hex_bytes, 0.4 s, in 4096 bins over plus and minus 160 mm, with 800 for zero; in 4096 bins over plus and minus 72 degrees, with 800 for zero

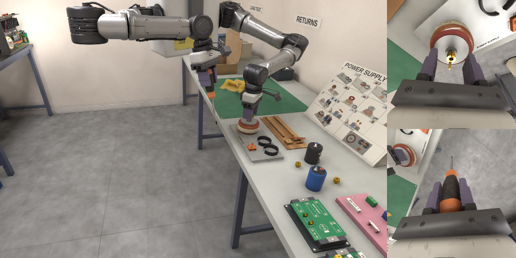R 52 293 799, 20 97 -14, -62 1 -79, 29. L 242 484 922, 0 100 0, -55 0 -83, 49. Base. Camera 1429, 0 52 85, 100 0 0

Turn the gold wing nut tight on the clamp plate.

800800800800800800FFF8008008008008007F8E85800800800
